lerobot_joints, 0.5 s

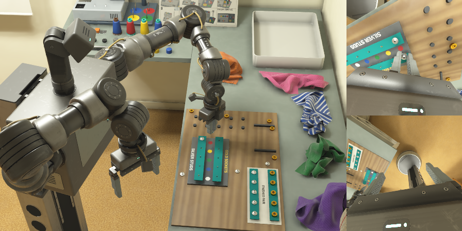R joints 153 31 -111 122 -73 52 -151, 372 -212 456, 0 0 -100, -50 -86 0, 110. L joints 98 66 -117 122 -72 -8 123, 388 425 81, 0 0 -100, 36 93 0, 16. Torso joints 748. Base. Camera 790 -993 1452, -28 70 -66, 94 35 -3
{"right_j1.pos": 153.2, "right_j2.pos": 31.1, "right_j3.pos": -111.4, "right_j4.pos": 122.4, "right_j5.pos": -72.5, "right_j6.pos": 51.8, "right_j7.pos": -150.6, "right_grip.pos": 100, "left_j1.pos": 97.7, "left_j2.pos": 66.3, "left_j3.pos": -116.7, "left_j4.pos": 121.8, "left_j5.pos": -71.5, "left_j6.pos": -7.7, "left_j7.pos": 122.5, "left_grip.pos": 15, "t1.pos": 748.1, "forward.pos": 0.0, "left.pos": 0.0, "turn_left.pos": 0.0}

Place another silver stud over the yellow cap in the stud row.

{"right_j1.pos": 153.1, "right_j2.pos": 31.1, "right_j3.pos": -111.3, "right_j4.pos": 122.5, "right_j5.pos": -72.4, "right_j6.pos": 51.7, "right_j7.pos": -150.4, "right_grip.pos": 100, "left_j1.pos": 93.9, "left_j2.pos": 58.1, "left_j3.pos": -115.6, "left_j4.pos": 130.4, "left_j5.pos": -71.2, "left_j6.pos": -12.4, "left_j7.pos": 138.7, "left_grip.pos": 12, "t1.pos": 749.1, "forward.pos": 0.1, "left.pos": 0.0, "turn_left.pos": 0.0}
